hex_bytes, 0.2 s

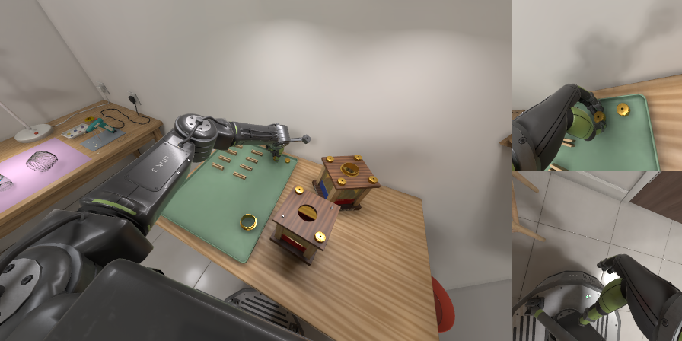R 267 978 -259, -37 77 52, 51 64 -57, 96, tips 15 -12 123, 21 106 124, 4 106 125, -13 107 122, -28 104 102. L 96 551 579, 0 100 -1, 0 -1 -100, 17, tips 16 -29 124, 24 -61 126, 6 -63 125, -10 -41 58, -21 -40 53. Base. Head 19 48. Camera 1423, 0 74 67, 100 0 0

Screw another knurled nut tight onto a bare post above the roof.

8008008008008008000008008008008008008008008008008008008008008008008708AF6EC7FD7FC81CF9C7F37F8802800800800800800800800800800800800800800800800800800
